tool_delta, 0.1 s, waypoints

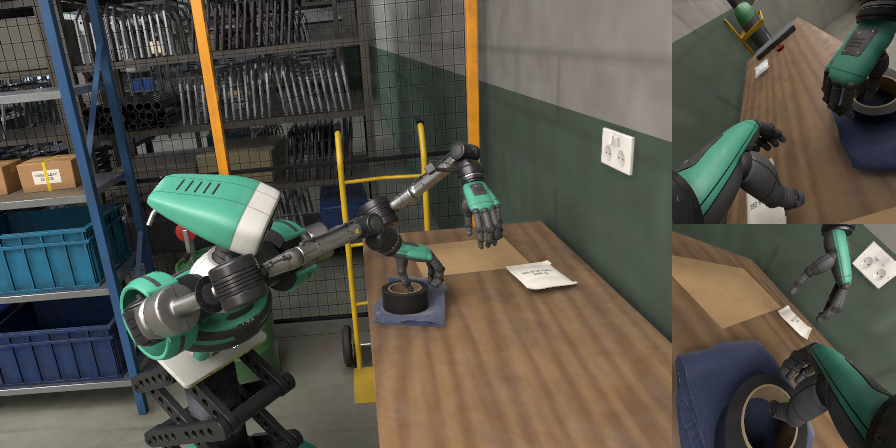R 150 584 1261, 14 99 4, 94 -15 31, 41, tips 15 19 125, 21 75 126, 4 74 126, -13 75 121, -28 77 109. L 305 507 1343, -1 100 1, -15 -1 99, 77, tips 15 -1 124, 21 -93 126, 4 -93 125, -13 -93 121, -27 -94 107. Camera 642, -3 31 95, 100 10 0

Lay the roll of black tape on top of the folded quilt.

R499504476498500500501t500501500i500501500m500500500r500499500l500500500 L500500499500500500501t499500500m500502500r500500500l500501500
